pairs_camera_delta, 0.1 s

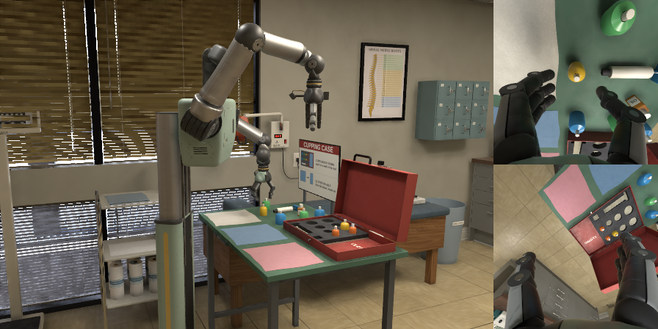R 260 -152 1605, 0 99 15, 17 -15 97, 126, tips 0 -75 145, 23 74 147, 0 74 147, -23 74 147. L 92 178 2255, 1 99 17, 93 -7 37, 65, tips 0 42 145, 23 -40 146, 0 -40 146, -23 -41 146. Base. Camera 631, 0 -99 -15

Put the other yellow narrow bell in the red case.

R: position x=+0 y=+0 z=+0 | L: position x=+0 y=+3 z=+0 grip=+1 thumb thumb_x=+0 thumb_y=+0 thumb_z=+0 index index_x=+0 index_y=+0 index_z=+0 middle middle_x=+0 middle_y=+0 middle_z=+0 ring ring_x=+0 ring_y=-1 ring_z=+0 | base forward=+0 left=+0 turn_left=+0.0
